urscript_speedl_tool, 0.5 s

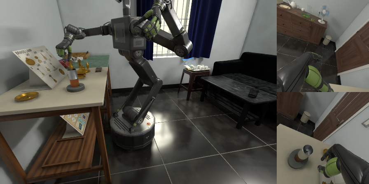R -495 167 893, -8 99 -6, -23 -8 -97, 7, tips 15 31 124, 16 63 125, 7 43 73, -10 40 65, -22 40 59. L 11 -20 677, -79 57 -21, -45 -30 84, 96, tips 15 12 123, 21 -106 124, 4 -106 125, -13 -107 122, -28 -104 102. Base. Camera 1142, 0 42 91, 100 1 0

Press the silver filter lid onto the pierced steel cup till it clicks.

speedl(in_tool([-0.180, -0.143, 0.011, 0.04, -0.14, 0.05]), a=5) # right
rq_move(234) # right
set_thumb([0.000, 0.000, 0.000]) # right
set_index([0.000, 0.000, 0.000]) # right
set_middle([-0.002, 0.000, 0.003]) # right
set_ring([0.000, 0.000, 0.000]) # right
set_little([0.000, 0.000, 0.000]) # right
speedl(in_tool([0.000, 0.000, 0.000, 0.00, 0.00, 0.00]), a=5) # left
rq_move(0) # left
set_thumb([0.000, 0.000, 0.000]) # left
set_index([0.000, 0.000, 0.000]) # left
set_middle([0.000, 0.000, 0.000]) # left
set_ring([0.000, 0.000, 0.000]) # left
set_little([0.000, 0.000, 0.000]) # left
set_base([0.000, 0.000, 0.000])
